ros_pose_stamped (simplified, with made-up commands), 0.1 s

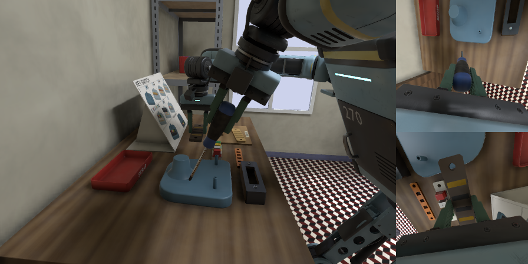R 556 -146 113, -1 0 -100, 100 0 -1, 39. L 483 199 241, 38 -18 -91, -89 20 -41, 29. Base. Camera 487 644 364, 8 -95 -31, -100 -9 2
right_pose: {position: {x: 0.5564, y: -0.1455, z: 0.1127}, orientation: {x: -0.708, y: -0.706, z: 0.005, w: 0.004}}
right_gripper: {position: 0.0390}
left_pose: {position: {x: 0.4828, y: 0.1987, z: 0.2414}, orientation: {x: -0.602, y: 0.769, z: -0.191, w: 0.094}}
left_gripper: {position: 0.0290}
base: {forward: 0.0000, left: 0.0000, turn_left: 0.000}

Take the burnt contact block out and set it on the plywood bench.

right_pose: {position: {x: 0.5695, y: -0.1808, z: 0.0957}, orientation: {x: -0.708, y: -0.706, z: 0.005, w: 0.003}}
right_gripper: {position: 0.0291}
left_gripper: {position: 0.0000}
base: {forward: 0.0000, left: 0.0001, turn_left: 0.000}
